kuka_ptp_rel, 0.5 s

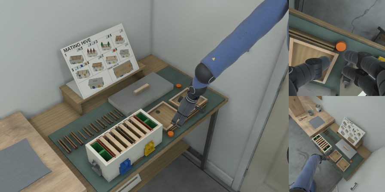R joints 24 144 -73 133 -30 -2 64, 192 -801 151, 10 -28 -96, 85 53 -6, 21, tips 0 -23 176, 15 21 178, -15 21 178. Torso joints 624. Base. Camera 818 -18 1189, -36 -65 -66, -87 49 -1

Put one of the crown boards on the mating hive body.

PTP_REL {A1 5.75, A2 0.34, A3 -13.77, A4 -9.83, A5 4.74, A6 10.32, A7 -7.94}
GRIP(21.5)
